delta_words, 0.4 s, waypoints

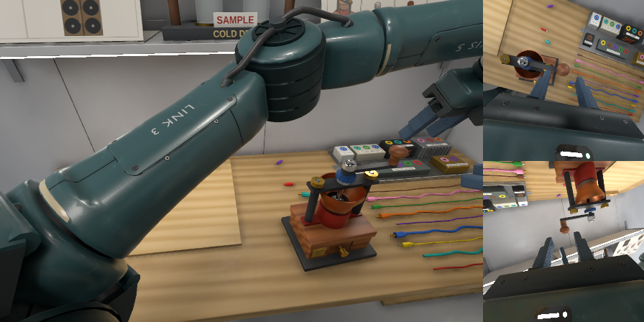R 374 230 282, -50 37 78, -84 -1 -54, 40. L 316 190 359, -10 88 46, 98 0 21, 48. Base. Head 35 35. Camera 1254, 0 58 82, 100 0 0

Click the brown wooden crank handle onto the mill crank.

R left 1 away 1 tipaway 0 L right 4 up 39 near 20 tipaway 0 B500500500 E500500
